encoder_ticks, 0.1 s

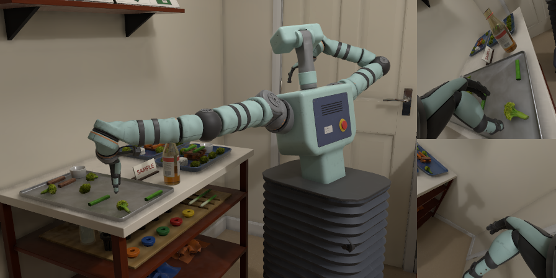R joints 98 124 -48 131 -99 94 -169, 354 -339 277, 0 0 -100, 100 0 0, 81, tips 13 -10 103, 18 89 104, 3 90 105. L joints 149 131 -135 36 162 -118 -55, 209 745 83, 0 0 -100, -87 50 0, 52, tips 12 -7 104, 20 -72 106, 6 -71 105. Torso joints 195. Base. Camera -819 1306 508, 72 -65 -25, -67 -74 -2
3159,3455,1497,3541,923,3119,130,81,13,-10,103,18,89,104,3,90,105,3742,3539,508,2454,3891,710,1426,52,12,-7,104,20,-72,106,6,-71,105,195,0,0,2048

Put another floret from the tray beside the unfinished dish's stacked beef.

3162,3454,1506,3536,924,3131,124,81,13,-10,103,18,89,104,3,90,105,3734,3592,550,2518,3832,737,1431,52,12,-7,105,20,-72,106,6,-72,105,192,0,0,2048
